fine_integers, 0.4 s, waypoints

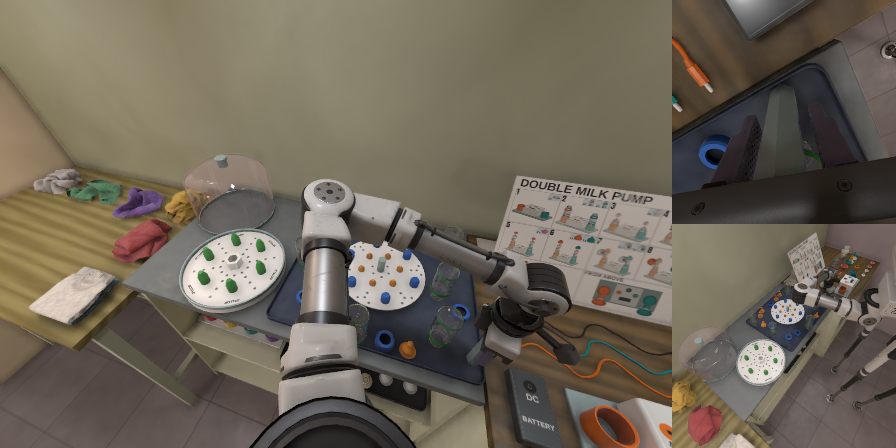R 468 -327 71, 0 0 -100, -81 59 0, 43. Base. Camera 254 -2 627, 75 -2 -66, -3 -100 0
46827,-32692,7061,-14238,27994,15,4349,0,0,0

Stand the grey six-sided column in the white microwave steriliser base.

46822,-32689,7073,-14230,27994,10,349,-2,-2,-1
